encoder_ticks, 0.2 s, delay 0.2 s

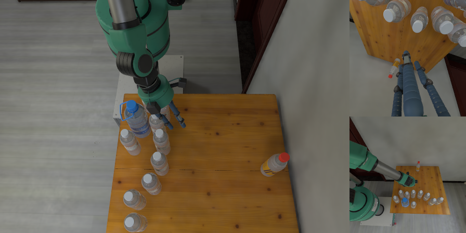R joints -14 5 28 114 49 24 2, 603 233 315, 21 37 -91, -49 -76 -42, 41. Torso joints 152. Camera 959 269 1124, -42 -5 -91, -3 100 -4
1892,2101,2361,3346,2611,2321,2071,41,152

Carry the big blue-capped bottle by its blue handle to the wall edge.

2062,2051,2429,3336,2658,2470,1732,34,151
